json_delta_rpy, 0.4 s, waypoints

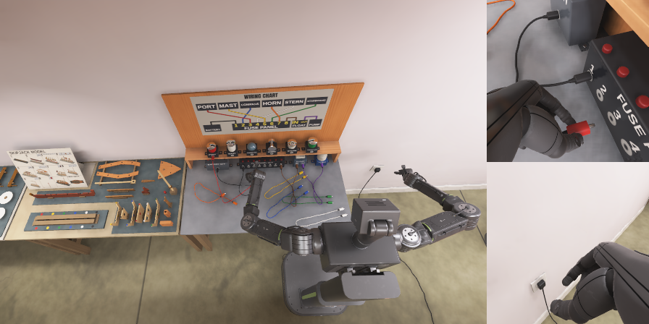R 540 -474 96, 49 32 -81, 37 -92 -14, 12, tips 13 22 105, 13 57 106, 5 36 62, -9 33 56, -18 33 50. L 599 408 42, 54 -35 -76, 1 -90 43, 3, tips 13 -28 104, 14 -49 105, 5 -37 53, -8 -36 47, -18 -35 43. Base. Camera -172 394 1538, 50 5 -87, -2 -100 -6

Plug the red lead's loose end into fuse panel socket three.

{"right": {"position": {"x": -0.3, "y": -0.2, "z": 0.1}, "rotation": {"roll": -0.1, "pitch": 0.0, "yaw": -0.4}, "grip": 0.15, "thumb": {"thumb_x": 0.2, "thumb_y": 0.0, "thumb_z": 0.0}, "index": {"index_x": -0.1, "index_y": -0.3, "index_z": 0.0}, "middle": {"middle_x": -0.1, "middle_y": 0.1, "middle_z": -0.3}, "ring": {"ring_x": -0.1, "ring_y": 0.0, "ring_z": 0.0}, "little": {"little_x": 0.3, "little_y": -0.1, "little_z": -0.1}}, "left": {"position": {"x": 14.1, "y": -0.8, "z": -6.5}, "rotation": {"roll": 0.3, "pitch": -0.4, "yaw": 0.0}, "grip": 0.00, "thumb": {"thumb_x": 1.3, "thumb_y": -10.0, "thumb_z": -3.0}, "index": {"index_x": 0.8, "index_y": 10.8, "index_z": -3.9}, "middle": {"middle_x": -0.1, "middle_y": -0.2, "middle_z": 0.9}, "ring": {"ring_x": -0.1, "ring_y": 0.2, "ring_z": 0.2}, "little": {"little_x": 0.3, "little_y": 0.0, "little_z": 0.0}}, "base": {"forward": 0.0, "left": -1.0, "turn_left": 0.0}}
